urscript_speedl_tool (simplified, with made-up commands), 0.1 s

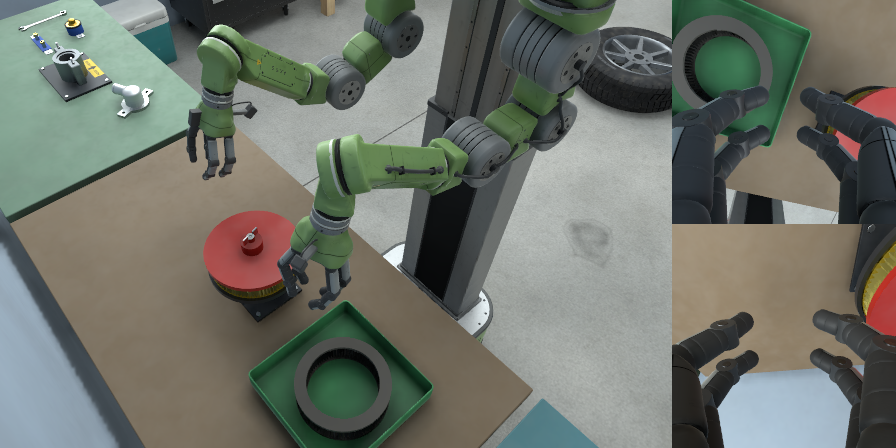R -271 780 806, -26 95 -18, 57 0 -82, 46, tips 18 -31 146, 18 31 147, -18 31 147, -18 -31 146. L -44 744 470, -23 96 -18, -85 -11 51, 24, tips 18 20 146, 18 -20 147, -18 -20 146, -18 20 146. Base. Camera 983, 0 77 63, 100 0 0

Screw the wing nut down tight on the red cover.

right: speedl(in_tool([0.000, 0.005, -0.001, 0.00, 0.00, 0.00]), a=5)
right: rq_move(162)
right: set_thumb([0.000, 0.000, 0.000])
right: set_index([0.000, 0.000, 0.000])
right: set_middle([0.000, 0.000, 0.000])
right: set_ring([0.000, 0.000, 0.000])
left: speedl(in_tool([0.010, -0.060, 0.062, -0.05, 0.08, -0.10]), a=5)
left: rq_move(207)
left: set_thumb([0.000, 0.000, 0.000])
left: set_index([0.000, 0.000, 0.000])
left: set_middle([0.000, 0.000, 0.000])
left: set_ring([0.000, 0.000, 0.000])
set_base([0.000, 0.000, 0.00])
